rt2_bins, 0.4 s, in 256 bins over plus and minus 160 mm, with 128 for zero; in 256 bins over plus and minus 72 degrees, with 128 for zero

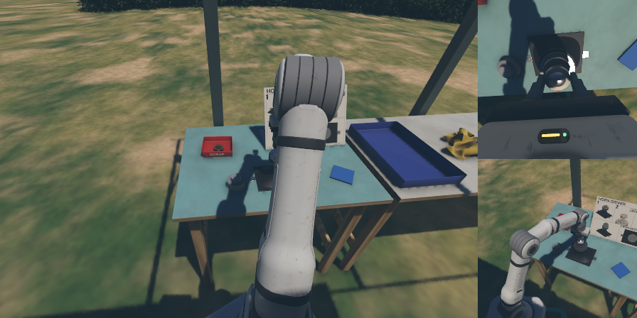R 503 -357 178, -1 0 -100, -37 -93 1, 49. Camera -2 109 668, 67 -37 -65, -48 -88 0

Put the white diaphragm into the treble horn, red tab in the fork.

0 128 128 116 128 128 128 149
